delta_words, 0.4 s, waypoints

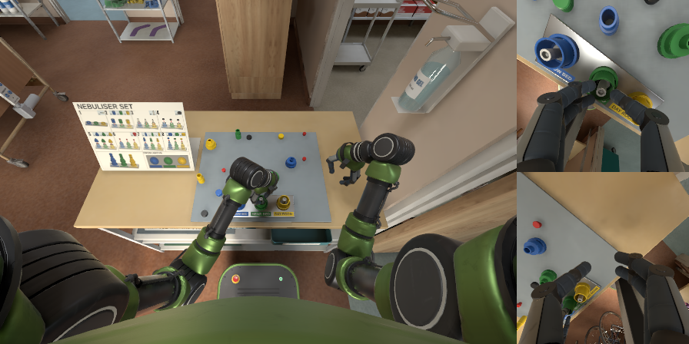R 287 644 356, 0 100 0, 70 0 -71, 34, tips 0 -26 145, 12 25 147, -12 25 146. L 13 726 304, -7 100 -5, 86 9 50, 20, tips 0 19 145, 12 -18 146, -12 -18 146. Base. Head 0 60. Camera 1632, 0 87 50, 100 0 0

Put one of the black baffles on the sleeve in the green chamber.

R right 0 open 1t500499501i500500500m500500501 L up 16 open 3t500502500i500498500m500499500 B500500500 E500500
